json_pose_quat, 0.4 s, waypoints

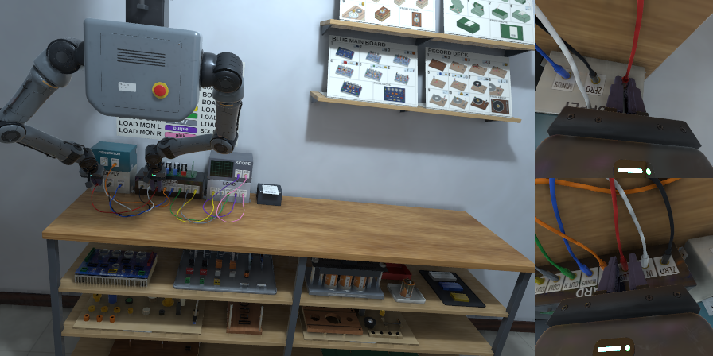R 474 40 855, 43 -1 -90, 3 100 0, 20. L 488 311 857, 66 -2 -75, 3 100 0, 10. Base. Camera -1295 -248 1549, 94 -12 -32, -9 -99 11
{"right": {"position": [0.474, 0.040, 0.855], "rotation": [0.218, 0.016, 0.976, -0.001], "gripper": 0.020}, "left": {"position": [0.488, 0.311, 0.857], "rotation": [0.351, 0.016, 0.936, -0.004], "gripper": 0.010}, "base": [0.000, 0.000, 0.000]}

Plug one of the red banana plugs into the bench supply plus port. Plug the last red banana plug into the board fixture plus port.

{"right": {"position": [0.474, 0.040, 0.856]}, "left": {"position": [0.489, 0.310, 0.859], "rotation": [0.352, 0.015, 0.936, -0.006], "gripper": 0.020}}
